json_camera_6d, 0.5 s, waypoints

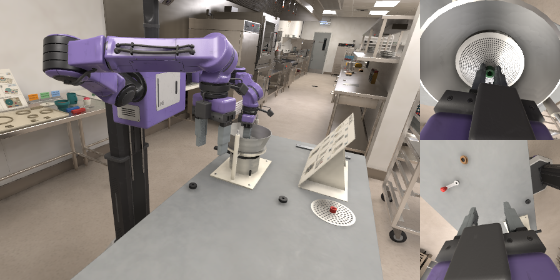R 4 12 605, -5 92 38, -75 -29 60, 60. L 165 -4 1108, -6 92 38, 31 -35 88, 21. Base. Camera 567, 6 -92 -38
{"right": {"position": [0.004, 0.012, 0.605], "rotation": [-0.662, 0.257, -0.704, -0.748, -0.287, 0.598], "gripper": 0.060}, "left": {"position": [0.165, -0.004, 1.108], "rotation": [-0.949, -0.170, 0.264, 0.309, -0.350, 0.884], "gripper": 0.021}, "base": [0.000, 0.000, 0.000]}

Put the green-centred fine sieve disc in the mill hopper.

{"right": {"position": [0.003, 0.012, 0.605], "rotation": [-0.657, 0.255, -0.710, -0.752, -0.283, 0.595], "gripper": 0.060}, "left": {"position": [0.164, 0.026, 1.120], "rotation": [-0.953, -0.168, 0.252, 0.296, -0.347, 0.890], "gripper": 0.000}, "base": [0.000, 0.000, 0.000]}
